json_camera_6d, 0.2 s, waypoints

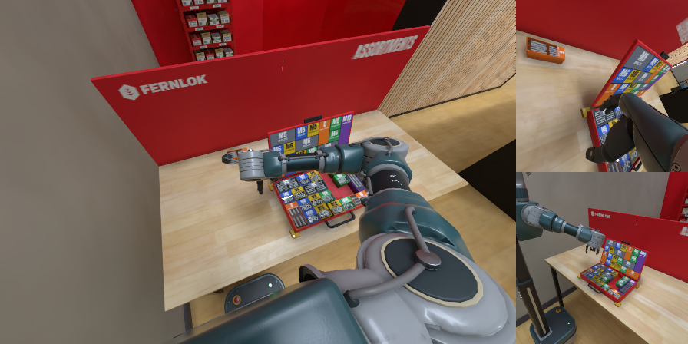R 32 40 664, 7 67 74, 46 -68 57, 74, tips 15 2 125, 24 91 125, 6 91 125, -10 40 66, -21 39 60. Base. Head -20 55. Camera 711, 0 -57 -82
{"arm": {"position": [0.032, 0.040, 0.664], "rotation": [-0.884, -0.306, 0.354, 0.463, -0.679, 0.569], "gripper": 0.074, "thumb": [0.015, 0.002, 0.125], "index": [0.024, 0.091, 0.125], "middle": [0.006, 0.091, 0.125], "ring": [-0.010, 0.040, 0.066], "little": [-0.021, 0.039, 0.060]}, "base": [0.000, 0.000, 0.000], "head": [-0.348, 0.961]}

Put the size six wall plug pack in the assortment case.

{"arm": {"position": [-0.016, 0.009, 0.689], "rotation": [-0.937, -0.196, 0.288, 0.336, -0.726, 0.599], "gripper": 0.074, "thumb": [0.015, 0.002, 0.125], "index": [0.024, 0.092, 0.125], "middle": [0.006, 0.091, 0.125], "ring": [-0.010, 0.040, 0.066], "little": [-0.021, 0.039, 0.060]}, "base": [0.000, 0.000, 0.000], "head": [-0.347, 0.961]}
